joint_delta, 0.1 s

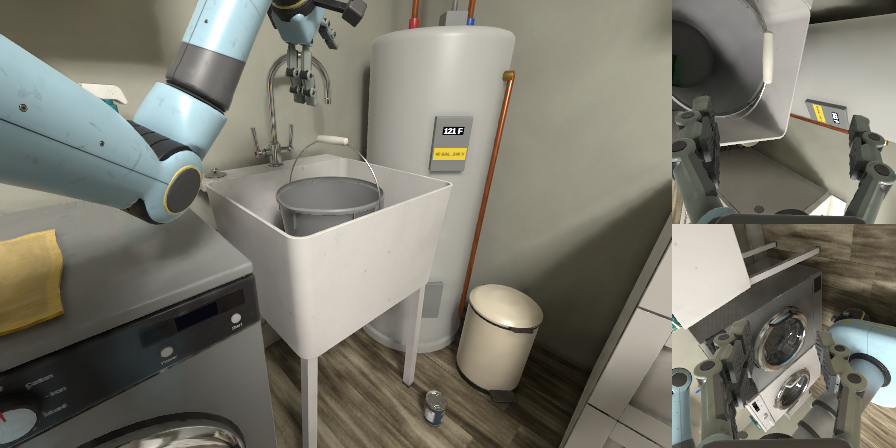R joints 41 12 66 62 -104 20, 569 -170 717, -6 77 -63, -25 -63 -74, 56. L joints 54 32 105 17 -103 96, 633 455 1027, 72 27 -64, 66 2 75, 104. Torso joints 293. Head 37 24. Camera 154 56 1000, 73 55 -41, 60 -80 0

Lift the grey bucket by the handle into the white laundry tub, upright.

done
